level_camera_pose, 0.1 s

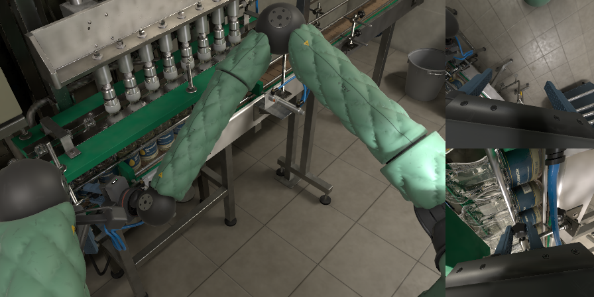R -371 783 673, -87 24 43, 18 97 -18, 29. L -251 580 321, 0 100 0, 0 0 -100, 110. Camera 1770, -4 69 72, 100 5 0
R407696418413524543518597482029 L437645330500600500500500400110

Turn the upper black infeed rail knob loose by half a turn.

R407696418419544538533589467000
